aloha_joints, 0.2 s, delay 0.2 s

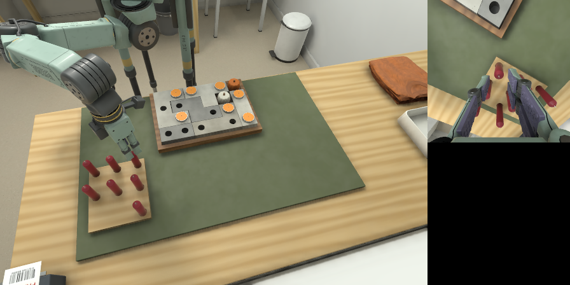R joints 48 107 -73 102 -69 102 -78, 688 52 137, -1 0 -100, 69 72 0, 33. Torso joints 618. Base. Camera 1011 282 701, -53 0 -85, -4 100 3
[0.834, 1.871, -1.273, 1.774, -1.200, 1.788, -1.353, 0.27, 0.618, 0.000, 0.000, 0.000]

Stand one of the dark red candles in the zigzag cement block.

[0.836, 1.862, -1.283, 1.789, -1.215, 1.774, -1.346, 0.27, 0.618, 0.000, 0.000, 0.000]
